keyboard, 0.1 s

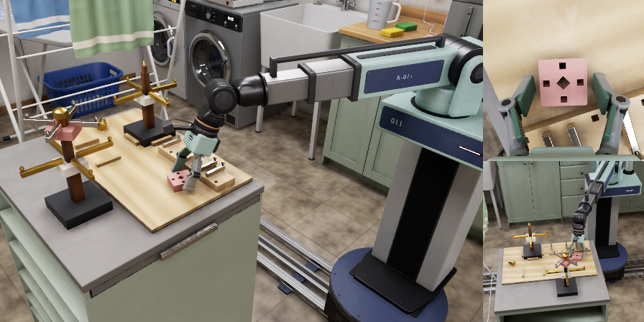R -122 605 873, -39 90 -20, -44 0 90, 72. Base. Camera 635, 2 53 85, 100 -4 0

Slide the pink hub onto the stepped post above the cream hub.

> x40
